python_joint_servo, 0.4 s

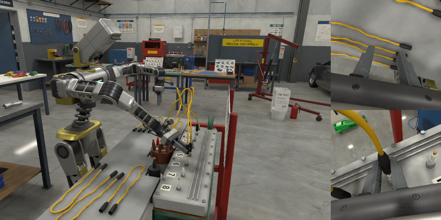R joints 94 13 -134 79 -154 60 -56, 654 -142 108, 87 -21 -45, -24 -97 0, 17. L joints 111 80 -109 116 94 -89 42, 363 360 194, 0 -1 -100, 11 -99 1, 40. Torso joints 470. Base. Camera 830 -1159 610, -26 92 -28, 96 27 2
right.servo_j([1.640, 0.227, -2.346, 1.380, -2.687, 1.044, -0.977])
right.gripper.move(0.017)
left.servo_j([1.941, 1.402, -1.910, 2.033, 1.641, -1.560, 0.733])
left.gripper.move(0.040)
torso.move(0.470)
base.move(0.000, 0.000, 0.000)

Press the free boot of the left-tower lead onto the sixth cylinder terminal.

right.servo_j([1.605, 0.217, -2.352, 1.349, -2.710, 1.037, -0.959])
right.gripper.move(0.000)
